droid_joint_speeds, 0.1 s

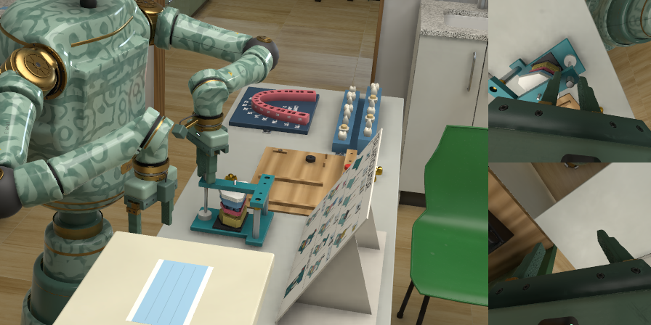R joints 52 61 -43 125 128 -136 -68, 382 -299 150, 1 0 -100, 13 99 0, 90. L joints 87 14 -89 111 118 -112 9, 357 1 130, 0 0 -100, -83 56 0, 30. Torso joints 363. Base. Camera 1062 -1510 974, -34 83 -44, 92 40 4

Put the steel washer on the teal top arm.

[0.00, 0.00, 0.00, 0.00, 0.00, 0.00, 0.00, 0.18, 0.12, -0.01, 0.02, 0.01, 0.13, -0.01, 0.04, 0.73, 0.000, 0.000, 0.000, 0.00]
